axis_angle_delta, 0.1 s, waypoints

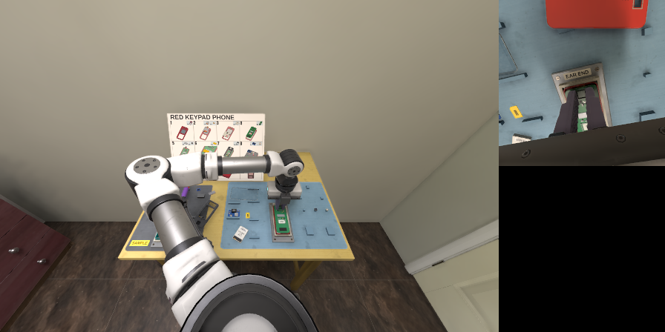R 616 -118 36, 0 0 -100, -1 -100 0, 12. Base. Head 0 43. Camera 253 0 586, 73 0 -68, 0 -100 0

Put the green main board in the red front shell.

position: 0.0 0.0 -0.2; rotation: -0.31 0.73 0.61 0.8; gripper: 1.1
base: -0.1 0.0 0.0
head: -0.2 0.0
